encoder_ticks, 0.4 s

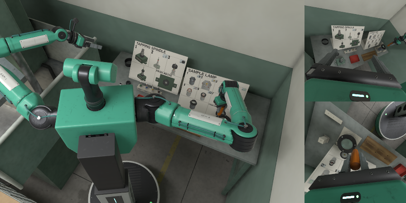R joints 75 126 -93 117 -89 73 158, 205 -663 1087, -1 0 -100, -22 98 0, 25. L joints 126 44 -117 113 135 -28 173, 562 42 1345, 23 -78 -58, -85 -45 27, 110. Torso joints 793. Base. Camera -562 -188 2283, 59 -5 -81, -9 -100 -1
2899,3481,990,3383,1034,2873,3851,25,3481,2554,718,3337,3580,1727,4012,110,793,0,0,2048

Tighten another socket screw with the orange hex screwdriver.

2904,3481,991,3379,1033,2879,3323,0,3481,2554,718,3337,3580,1727,4012,110,793,0,0,2048
